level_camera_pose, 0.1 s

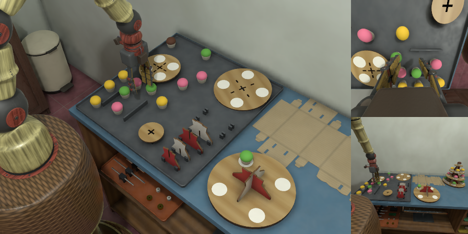R -199 1014 1090, 0 100 0, -64 0 -77, 58. Base. Camera 1899, -5 74 67, 100 7 0
R450754523500600500436500423058 B500500500

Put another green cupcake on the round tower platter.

R452754524500600500425500433058
